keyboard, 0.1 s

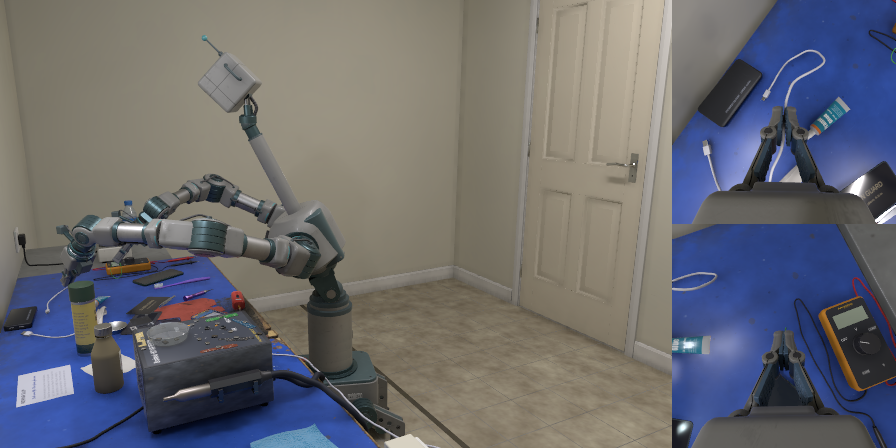R -744 505 1755, -64 76 -7, -11 -1 99, 0. L -773 485 1468, -54 75 38, 58 1 81, 3. Base. Camera 588, 0 22 98, 100 1 0

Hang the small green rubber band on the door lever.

R> d9 r17 w8 L> r24 q1 x3
